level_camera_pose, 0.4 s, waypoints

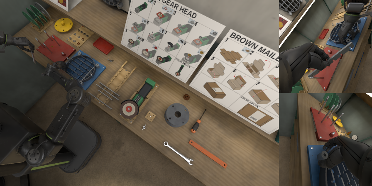R -544 968 527, -3 100 2, -21 -2 98, 38, tips 13 14 104, 20 64 105, 5 65 106, -9 34 55, -18 33 49. L -696 831 594, 0 100 0, -90 0 -43, 0, tips 13 -33 104, 20 -44 106, 5 -45 105, -8 -36 47, -18 -35 43. Base. Camera 1013, 2 94 34, 100 -2 0
R364742382497600502479498598038t500500500i500500500m500500500r500500500l500500500 L326708398500600500410500457000t500500500i500500500m500500500r500500500l500500500 B500500500

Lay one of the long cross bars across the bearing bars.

R364741382497600502479498598031t500504500i500495500m500495499 L342714397503600500402503483001t506466479i493525485m498519488r500501500
